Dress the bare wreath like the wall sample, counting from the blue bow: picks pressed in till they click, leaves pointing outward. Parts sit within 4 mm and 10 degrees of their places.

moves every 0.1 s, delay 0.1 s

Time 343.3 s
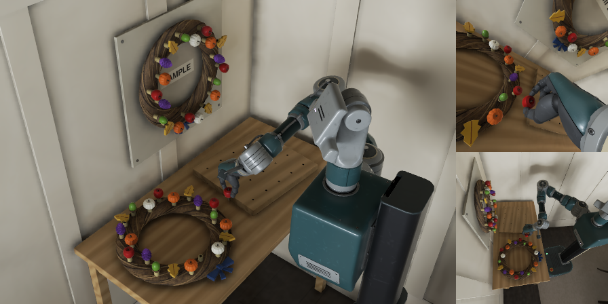C539 R498790558498600504441496581016t515524624i515567625m506545566r490541558l479541553e575728592

R474500443e428488476
R475501443e431486469
R477501446501500500500e440497466
R480503449e451508467
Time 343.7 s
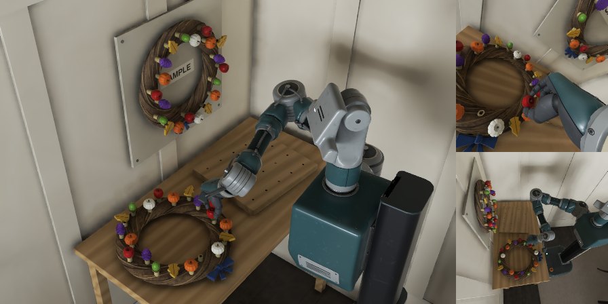C539 R486790534497600504441495581016t515525624i515568625m506545565r490542558l479541553e544727582

R484504460e462500470
R488506472e474492478
R494508484e484490486
R498508494
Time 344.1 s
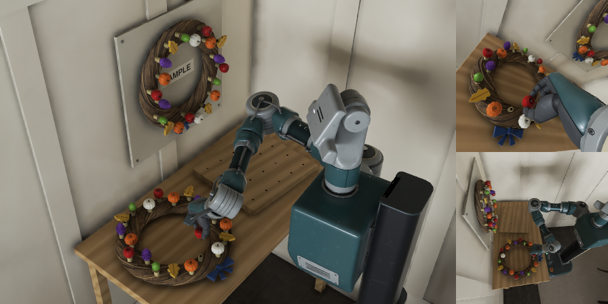C539 R479791517498600504441495581016t515525624i515568625m506545565r490542558l479541553e527728570

R500507498
R501505499
R500503499
hold
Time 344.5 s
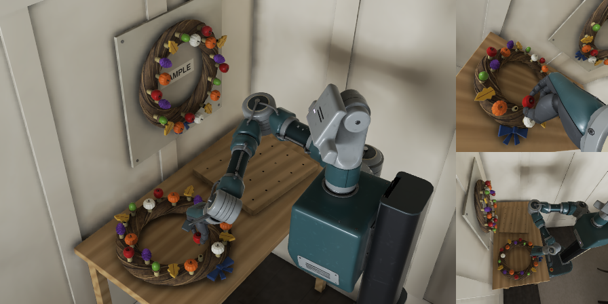C539 R478794516498600504441496581016t515525624i515568625m506545565r490542558l479541553e525728568

R500501499
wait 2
R502510499
R503520498
R503523498
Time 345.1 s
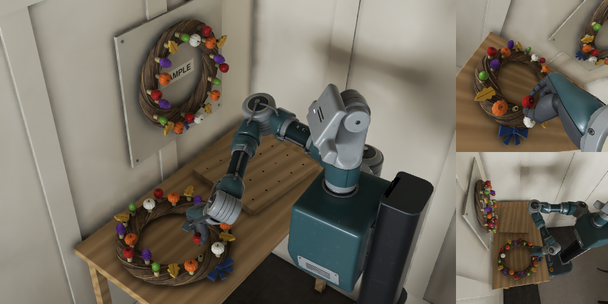C539 R478795516497600504441495581016t515525624i515568625m506545565r490542558l479541553e525729568

R502521498
R501516499
R501513499
R500510499e499500499
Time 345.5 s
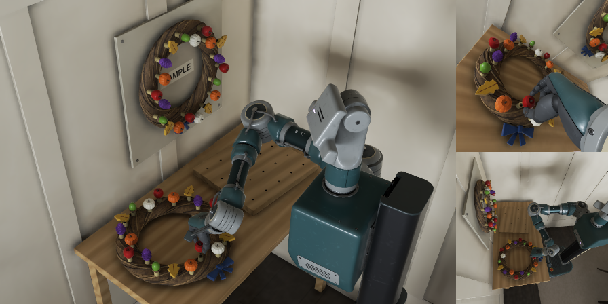C539 R479804516498600504441496581016t515525624i515568625m506545565r490542558l479541553e525734567

R500508498
R500505498
hold
R501501499
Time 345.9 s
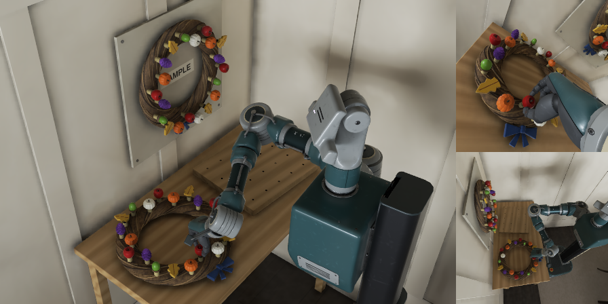C539 R479807515497600504441495581016t515525624i515568625m506545565r490542558l479541553e524735567

hold
hold
hold
R500503499t500503499i501496499
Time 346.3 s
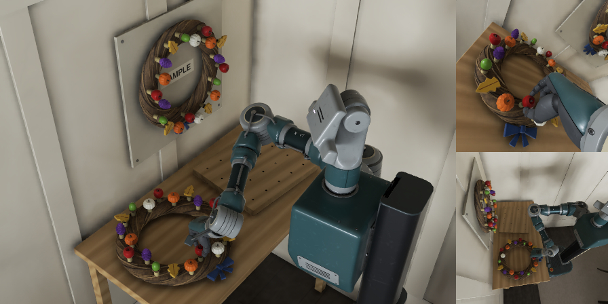C539 R479807516497600504441495581016t515525624i515568625m506545565r490542558l479541553e524735567

R500506499t499500500i500499500
Rt500499500i500501500
R500503499t500499500i500502500
Rt500498500i500502500
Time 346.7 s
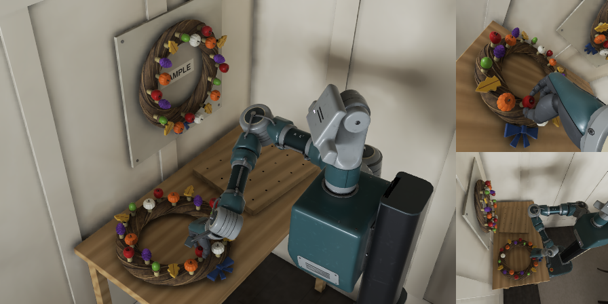C539 R479809516497600504441495581018t515524625i515569626m506545565r490542558l479541553e524736567

R501499499t500497500i500503500
R501493498t500493500i500507500m500499503r500500502l500499502
R502488496t500494500m500500506l500499504
R504486493t500496500m500499507r500499506
